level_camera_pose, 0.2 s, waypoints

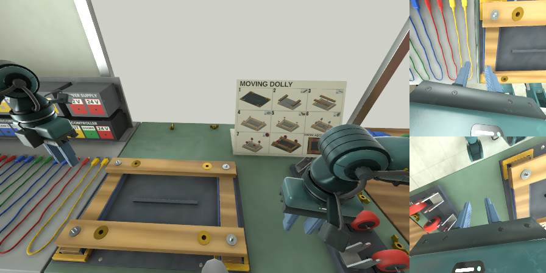R 197 365 176, -1 100 1, -98 -1 17, 31. L -361 312 320, 0 100 0, 95 0 -30, 34. Base. Camera 477, 0 60 80, 100 0 0
R549591294499600501402499517031 L410578330500600500595500470034 B500500500

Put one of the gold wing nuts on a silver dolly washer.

R566591294500600501403500523031
